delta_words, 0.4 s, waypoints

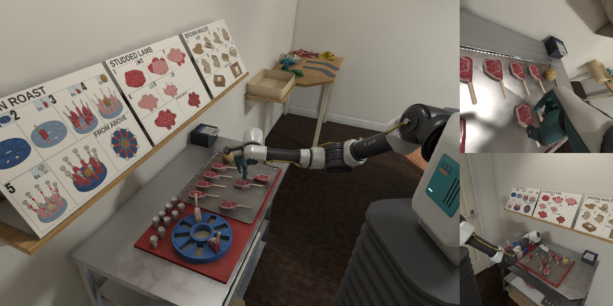R 77 780 1051, 14 98 -11, -38 15 91, 17, tips 15 24 124, 15 70 126, 6 43 74, -10 40 66, -21 39 59. Base. Camera 884, 2 54 84, 100 -3 0

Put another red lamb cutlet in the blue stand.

R right 15 down 25 away 55 cw 30t500500500i500500500m500500499r500500500l501500500 B500500500
